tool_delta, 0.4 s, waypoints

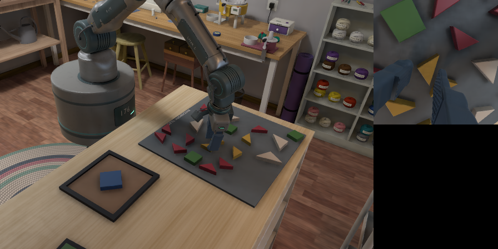R 118 618 833, -5 96 28, -13 -29 95, 34. Base. Camera 676, 4 57 82, 100 -6 0

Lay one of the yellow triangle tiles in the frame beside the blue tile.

R499500500500499501500 B500500500
